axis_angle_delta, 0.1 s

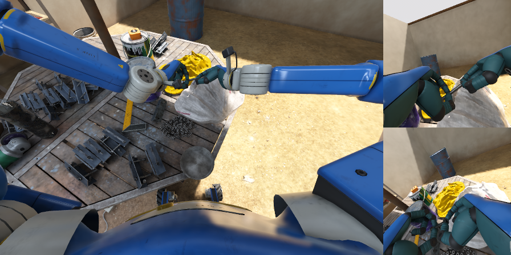R 545 -52 295, 22 87 -44, 88 -37 -29, 3, tips 18 32 106, 19 57 107, 6 43 73. L 554 -22 278, 23 -58 -78, -95 5 -32, 0, tips 18 -37 107, 19 -53 109, 7 -45 62. Camera 122 -6 636, 53 -4 -85, -7 -100 0

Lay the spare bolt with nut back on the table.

right position: -0.1 0.1 0.1; rotation: 0.23 0.88 -0.43 15.2; gripper: 0.0; thumb: 0.0 0.4 -0.1; index: 0.0 -0.3 -0.1; middle: 0.1 0.0 -0.3
left position: 0.0 0.0 0.0; thumb: 0.1 -0.8 -0.5; index: 0.1 0.9 -0.6; middle: 0.0 0.0 0.0
